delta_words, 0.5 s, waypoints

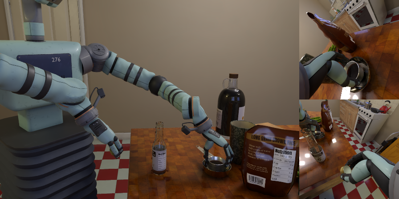R -102 301 594, 19 85 49, 65 27 -72, 21, tips 13 21 104, 18 55 105, 4 55 105. L 228 390 679, 0 100 1, -93 0 38, 49, tips 12 -8 104, 18 -69 105, 3 -70 105. Camera 429, 0 25 97, 100 0 0

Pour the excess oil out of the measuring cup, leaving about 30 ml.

R right 0 close 15t502521493i499487496m500492497 L down 5 tipaway 0 close 15t501483498i499512499m500506499
